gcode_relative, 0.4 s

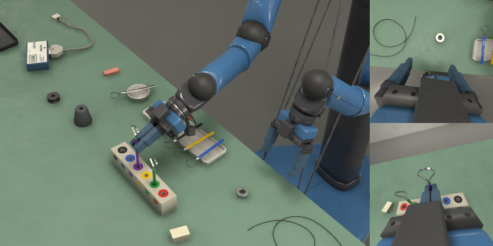R 757 34 131, 92 5 -39, 6 -100 0, 7. L 464 248 97, 39 0 -92, 0 -100 0, 94. Camera 1256 1006 1227, -40 -61 -68, -83 55 0

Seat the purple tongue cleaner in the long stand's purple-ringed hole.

T1 G91 G1 X0.1 Y-0.2 Z-7.8 A0.0 B0.0 C0.0 S0.0
